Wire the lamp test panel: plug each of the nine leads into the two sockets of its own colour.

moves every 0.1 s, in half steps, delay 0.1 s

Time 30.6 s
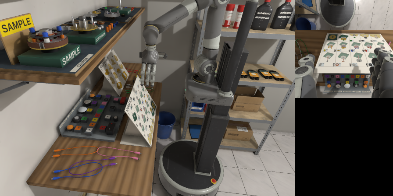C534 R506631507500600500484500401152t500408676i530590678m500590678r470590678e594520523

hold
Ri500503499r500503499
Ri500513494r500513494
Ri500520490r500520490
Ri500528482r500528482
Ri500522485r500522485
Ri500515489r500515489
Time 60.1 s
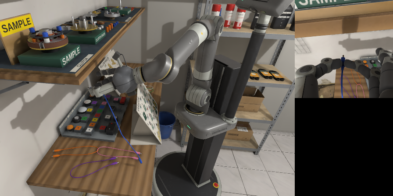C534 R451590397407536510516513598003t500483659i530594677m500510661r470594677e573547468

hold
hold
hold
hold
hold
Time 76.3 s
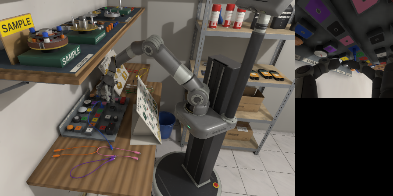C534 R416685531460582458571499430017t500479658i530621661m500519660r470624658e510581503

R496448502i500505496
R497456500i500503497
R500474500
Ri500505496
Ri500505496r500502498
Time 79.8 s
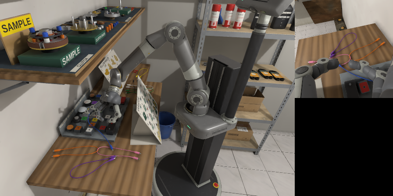C534 R445671439482570431405506531022t500476658i530625657m500522660r470623659e535558490

R510576487516430522500
R507574498516428519500
R502560504520428517500
R500548507522432514500
R502550501517450510500
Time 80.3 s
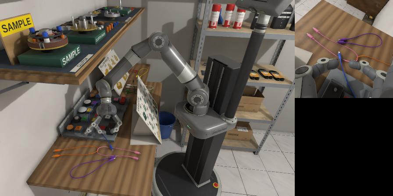C534 R447692438515581444411487456022t500476658i530625657m500522660r470623659e513574491

R502554494511468508500
R502534494505484506500
hold
hold
hold
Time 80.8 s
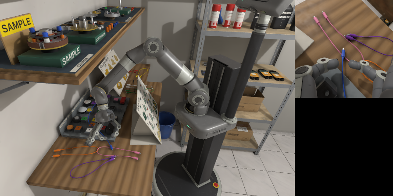C534 R448699437520585451420485442022t500476658i530625657m500522660r470623659e508578489

R504520488503504502500
R510540477505506504500
R510546473506506502500
R508542476506506502500
R508530483
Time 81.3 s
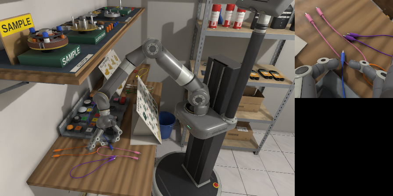C534 R449709432516587453417486446022t500476658i530625657m500522660r470623659e506580486

R504516491
R501506496
hold
hold
hold
Rt500506500m500496500r500502498
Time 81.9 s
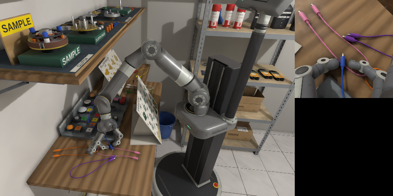C534 R450711431516587454417486446022t500476658i530625657m500522660r470623659e505581485

Rt500507500m500495500
hold
Rt500504500m500495500
Rt500503500m500495500
Rt500503500m500495500
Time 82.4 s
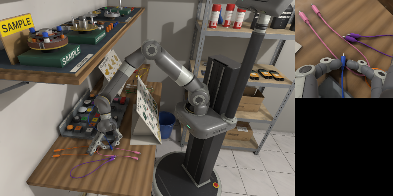C534 R450711431516587454417486446010t500482658i530625657m500516660r470622659e506581485

Rt500504499m500495500
Rt500504499m500495500
Rt500500499m500499500
Rt500504497i500498502m500491495r500501499
Rt500510493i500494505m500483488r500497502
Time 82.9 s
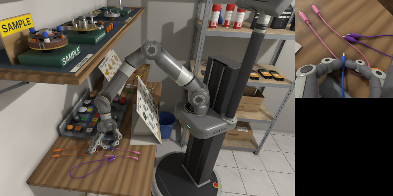C534 R450711431516587454417486446004t500484658i530624657m500512661r470622660e506581485

Rt500514491i500493506m500477484r500494505
Ri500492506r500492506
R500494500t500512493i500492506m500481488r500493505
R500488500t500509495i500492506m500486492r500494504
R502482501t500508496i500492505m500488494
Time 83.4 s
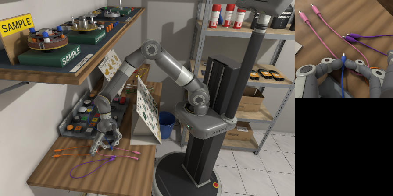C534 R450710431516587454417486446004t500484658i530614665m500512660r470608670e506580485

R502480501i500492505
R500476500i500492505m500488493
R500474500500500500500i500492505
R500482500i500492505
hold
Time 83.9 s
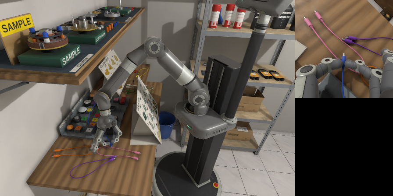C534 R450704431515587454417486446004t500485659i530603673m500512661r470604673e509577485

hold
R499474502501498506500t500509495i500499500m500486492
R494446508504492515500t500509494i500501499m500485491
R486430522511476536500i500500499
R474426538518462553500t500510494i500498500
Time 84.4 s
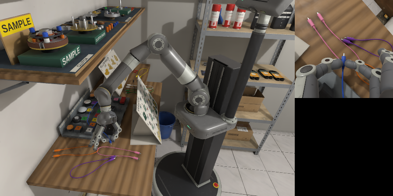C534 R448694433506590458425477438004t500485659i530599675m500512661r470604673e517569484

R465420554525456556500i500497501
R458418566530454553500t500511493i500497501m500482489
R446440582536454549500m500483489
R441466596536456545500t500512492i500498501m500480487
R447478608536462539500t500514491m500478485
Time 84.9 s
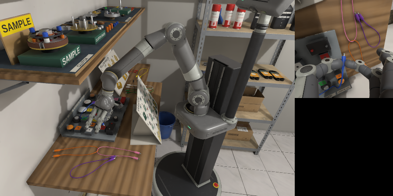C534 R436677451476594478470471409004t500485659i530595676m500512661r470604673e533559483

R459482614532470531500t500516489m500475482
R473484620519482522500t500518488m500473480
R485490624508492513500t500519487m500470478
R494494628503496510500
R498496626503496512500t500520486
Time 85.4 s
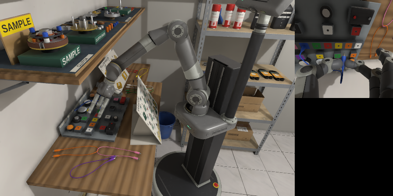C534 R427673487457590488495485401003t500485659i530594676m500512661r470604673e539557494

R494500625505496514500t500518487m500472480
R485504624506496515500t500520485m500470477
R469504619508496513500
R452502614508498513500t500520486
R438498606509498512500
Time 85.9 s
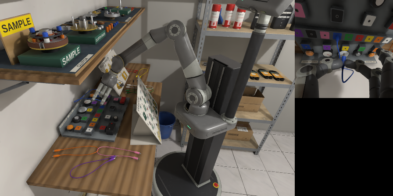C534 R421673518448585491501490401003t500485659i530594676m500512661r470604673e540561508

R433496603510500510500
R441510599512506511500
R456530592513508510500
R479562579508506506500
R497588565
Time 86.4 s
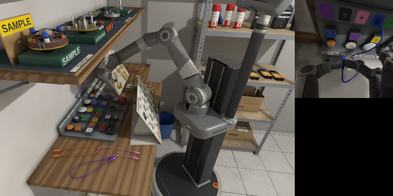C534 R405677546440580500499499400003t500485659i530594676m500512661r470604673e531573521

R504588551
R505570534
R504538515
Rt500519487m500471479
Rt500518488i500499500m500473481r500504498
